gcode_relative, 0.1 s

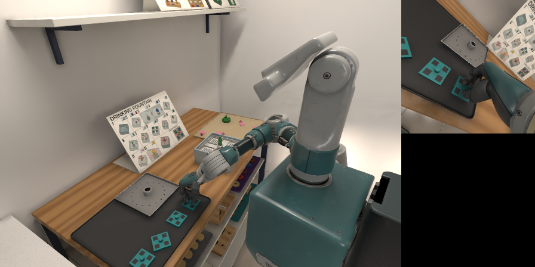R 454 -50 911, 0 -1 -100, 98 22 0, 7, tips 15 33 125, 23 56 125, 7 55 126, -10 40 63, -21 39 57. Base. Camera -43 392 1565, 61 -63 -48, -73 -68 -3

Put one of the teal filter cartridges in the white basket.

G91 G1 X1.1 Y-1.7 Z8.1 A0.0 B0.0 C0.0 S0.0
M100 (ring) 0.0 1.0 0.3
